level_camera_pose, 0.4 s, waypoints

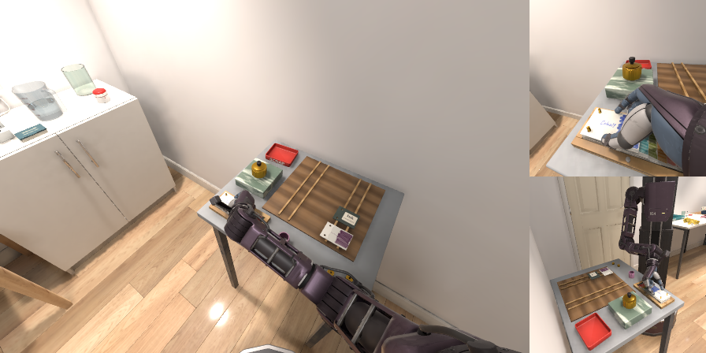R -104 569 427, -57 71 41, 58 0 81, 27, tips 12 10 104, 13 63 105, 5 37 56, -9 35 50, -18 34 45. Base. Head -10 47. Camera 1387, 0 73 69, 100 0 0
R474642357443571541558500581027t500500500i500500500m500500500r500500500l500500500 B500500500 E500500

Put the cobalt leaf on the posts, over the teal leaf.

R474643357443571541559500581011t500501500i500501500m500500503r500499501 B500500499
